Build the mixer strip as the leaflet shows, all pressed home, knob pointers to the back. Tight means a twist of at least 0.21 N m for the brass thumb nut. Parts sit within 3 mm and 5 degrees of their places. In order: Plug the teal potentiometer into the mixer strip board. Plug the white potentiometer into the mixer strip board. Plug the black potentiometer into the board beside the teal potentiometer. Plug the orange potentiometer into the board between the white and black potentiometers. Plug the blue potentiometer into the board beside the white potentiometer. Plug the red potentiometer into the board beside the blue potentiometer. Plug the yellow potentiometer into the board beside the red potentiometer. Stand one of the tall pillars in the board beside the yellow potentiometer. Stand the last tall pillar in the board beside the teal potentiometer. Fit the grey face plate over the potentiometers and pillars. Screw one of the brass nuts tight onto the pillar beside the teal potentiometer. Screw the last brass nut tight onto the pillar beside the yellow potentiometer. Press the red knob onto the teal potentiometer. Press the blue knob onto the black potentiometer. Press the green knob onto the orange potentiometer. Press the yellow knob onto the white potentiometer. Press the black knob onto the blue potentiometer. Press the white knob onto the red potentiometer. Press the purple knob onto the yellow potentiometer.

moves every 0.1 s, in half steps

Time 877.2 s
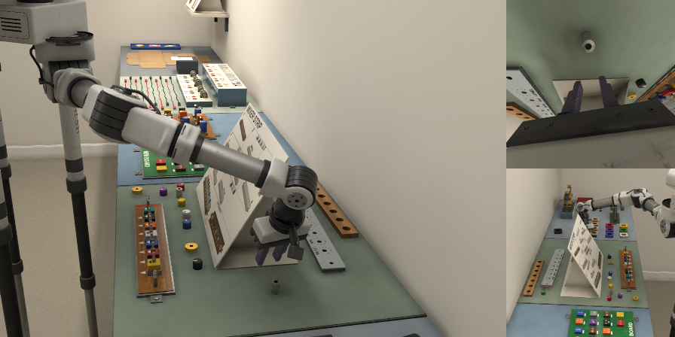C523 R517656499481591536412500453032e442576490

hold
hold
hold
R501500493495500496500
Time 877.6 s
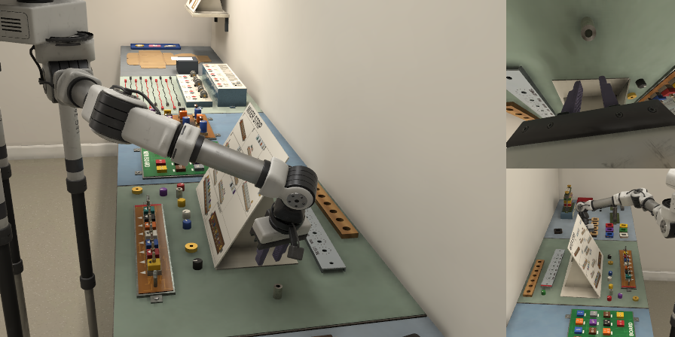C523 R517656499481591536412500453032e442576489

R503502485490500494500
R506502474482500492500
R510504467477500487500
R510504465476500486500
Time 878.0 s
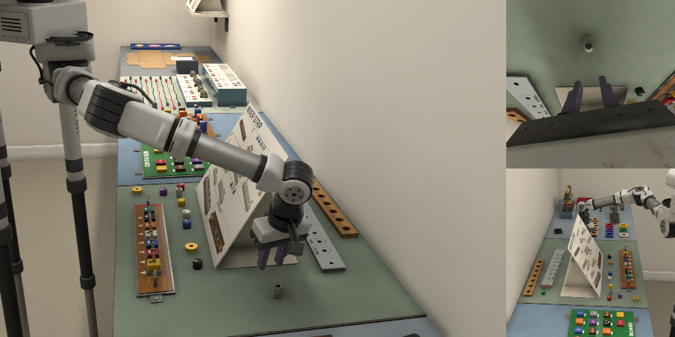C523 R519656494487596525412500453032e440573488

R510504465475500488500
R510506465475500488500
R510508467477500487500
R508506473480500488500
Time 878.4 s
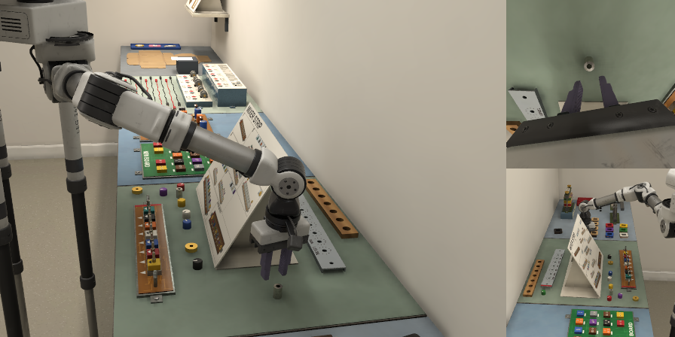C523 R521658486496600507412500453032e438568488

R506506481485500493500
R503516489
R503530496
R500530500
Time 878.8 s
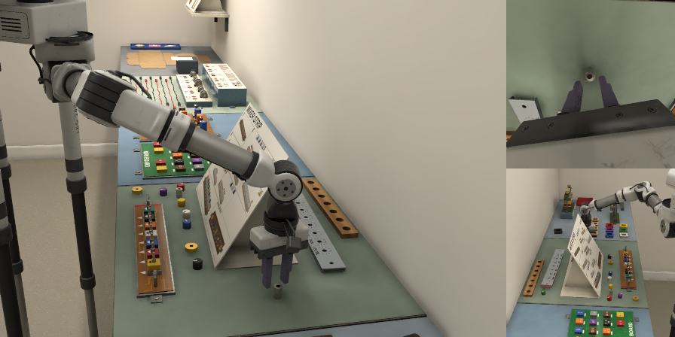C523 R522661483500600500412500453032e438568488

R500520500
R500508500499500498500
hold
hold
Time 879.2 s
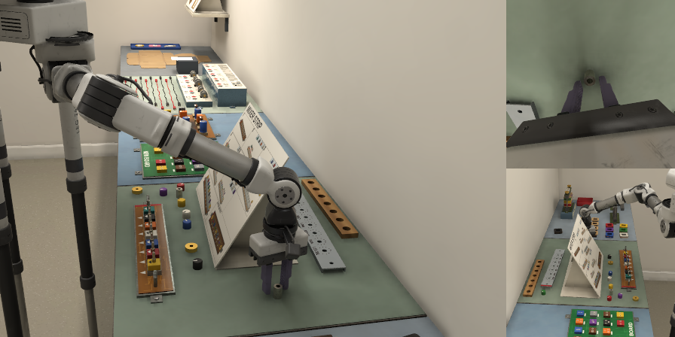C523 R522664483500600500412500453032e438569487

R498500501500500500468
hold
R500500500
hold
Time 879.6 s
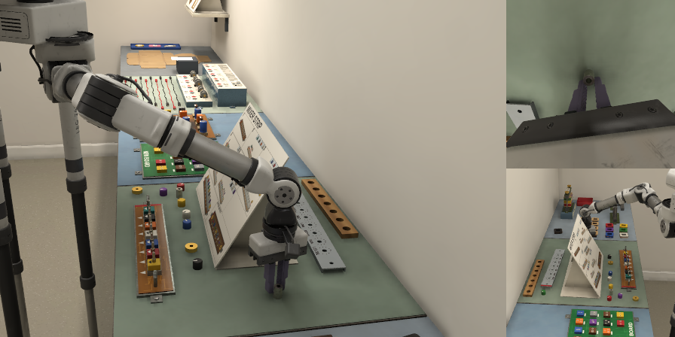C523 R521664483500600500412500453009e438569487

hold
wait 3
R500500500500500500532
hold
hold
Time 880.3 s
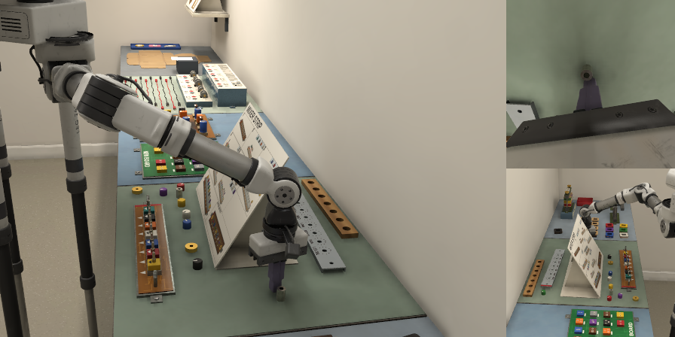C523 R522664483500600500412500453003e438569487

hold
hold
hold
R500486500
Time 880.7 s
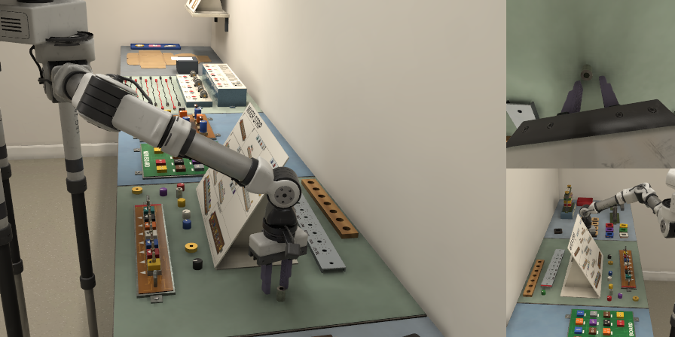C523 R522664483500600500412500453032e438569487

R500458500
R500452500
R499472498
hold
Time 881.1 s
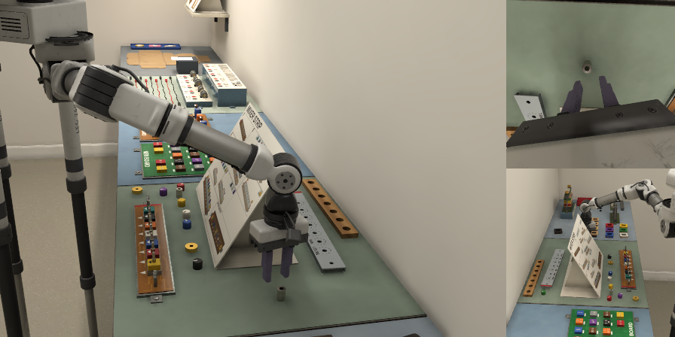C523 R521656483500600500412500453032e437565487

hold
hold
R500478500
R500454500
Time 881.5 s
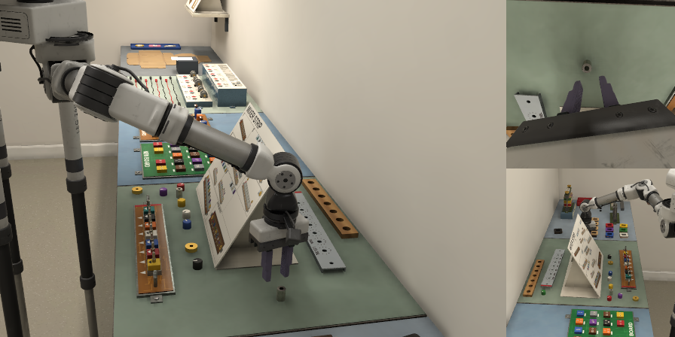C523 R521655483500600500412500453032e436564487

R502430499
R500418500
R502420499
R499434498
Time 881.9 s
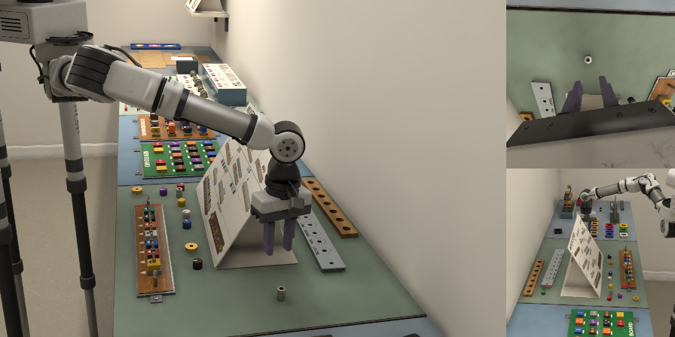C523 R522639483500600500412500453032e434556488

R500454500501500502500
R500472500
R502486499
hold
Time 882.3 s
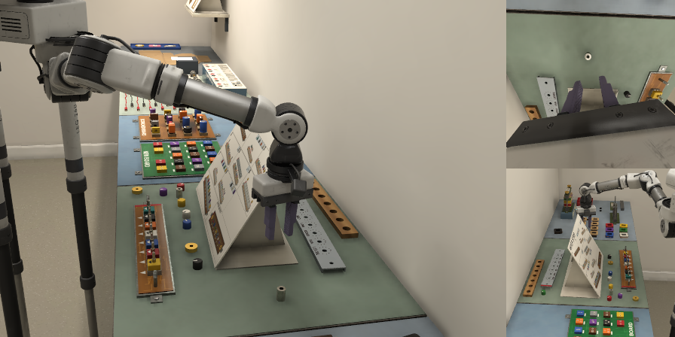C523 R521631483500600500412500453032e433552489

hold
hold
R504508495
R506516490
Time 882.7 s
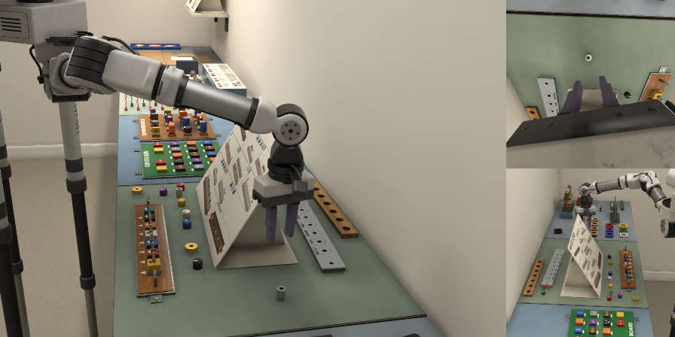C523 R522632482500600500412500453032e434553489

R507530487
R508544486
R508560489
R506574490
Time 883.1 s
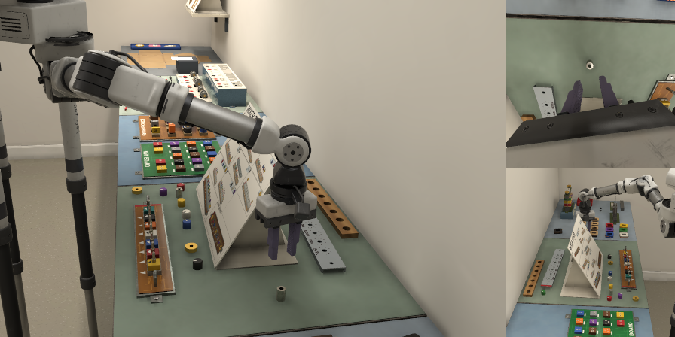C523 R524643480500600500412500453032e436559489

R505590493
R505598493
R503578496
R501550497
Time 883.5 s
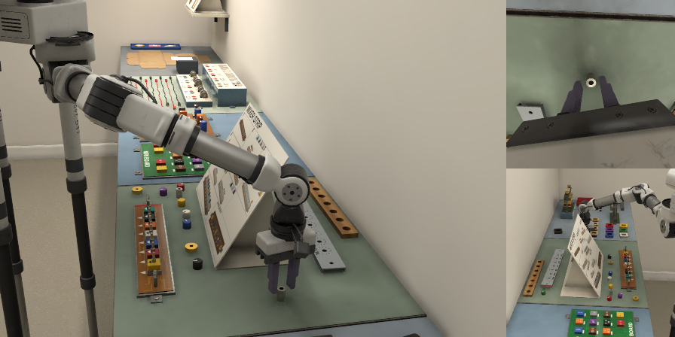C523 R524661478499600500412500453032e440570489

R500526500
R500516500
R500508500
hold
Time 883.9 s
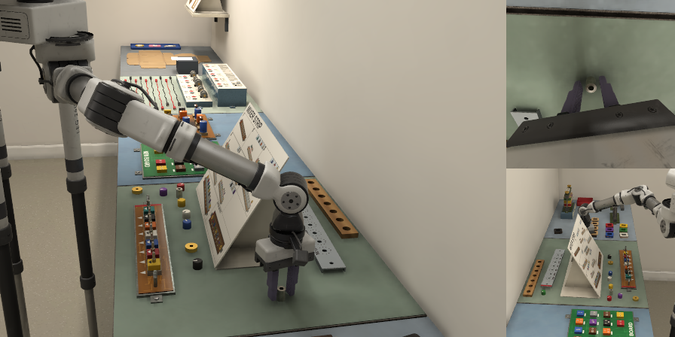C523 R525664478500600500412500453032e441572489

R500500500500500500468
hold
hold
hold
hold
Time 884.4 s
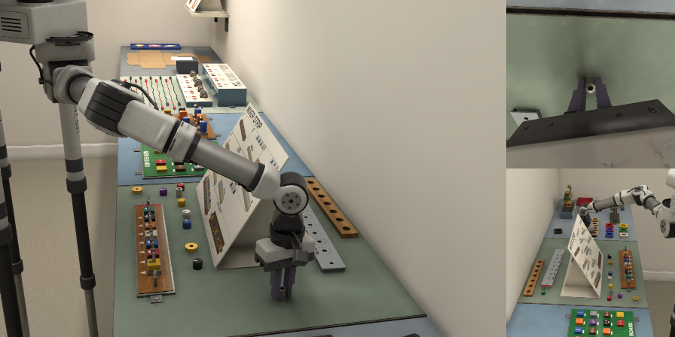C523 R525664478500600500412500453017e441573489

hold
hold
hold
R500474500
R498448501
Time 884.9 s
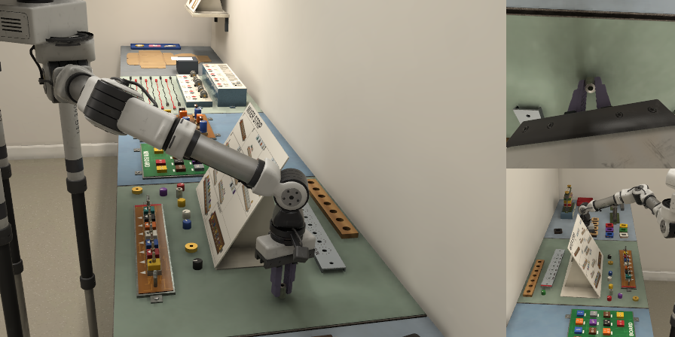C523 R525660478500600500412500453017e440571489

R493426499500496500500
R482420501500490500500
R451436502500472500500
R417462502500452500500
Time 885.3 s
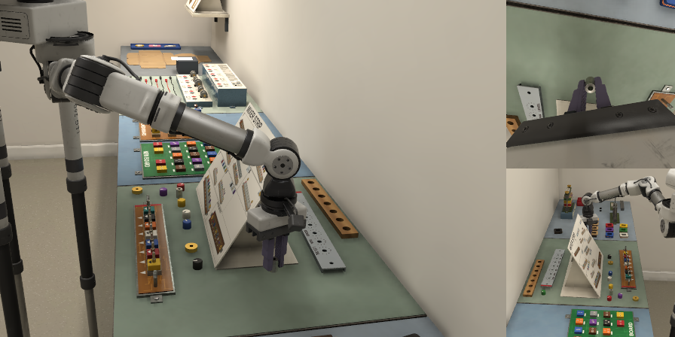C523 R517646479500600499420500441017e433561486

R398482501502438499500
R393494504503430501500
R391500505503428501500
R391500505501426502500
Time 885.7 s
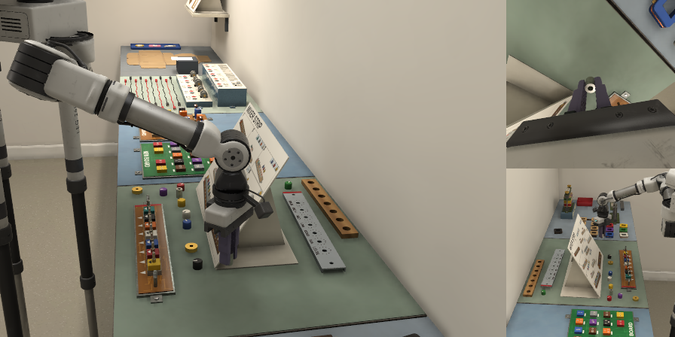C523 R494645479500600500459500409017e411554480

R391500505503426501500
R391500505503428501500
R393500504500430500500
R398502506500436500500e400504505
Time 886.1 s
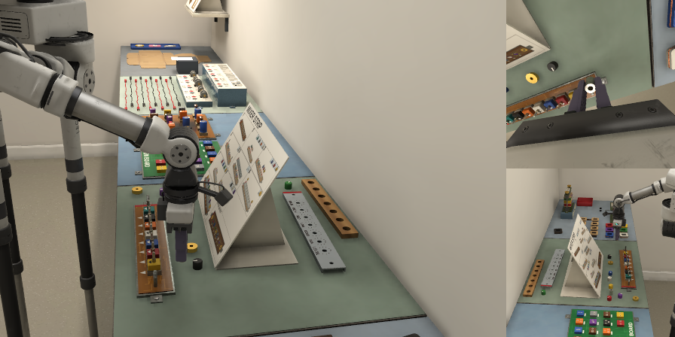C523 R470645480500600499512499401017e389551480

R418512504502454499500e410528502
R440522503503472501500e436530501
R467528502501486502500
R489526501
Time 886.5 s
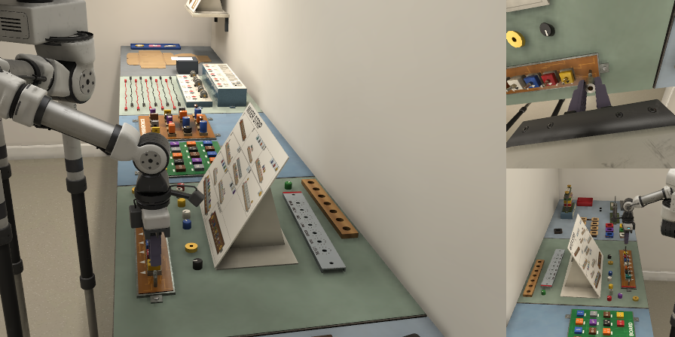C523 R459649481500600500530500405017e375556480

R500516500500498500500
hold
R499500498
hold
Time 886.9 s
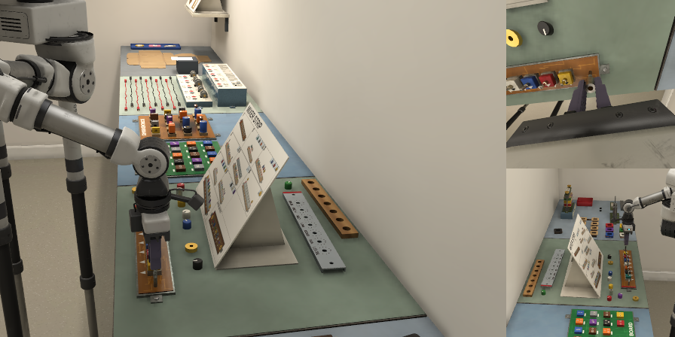C523 R459651480500600500531500405017e376557480

R500500500
R501504502
R501506502
R500508500
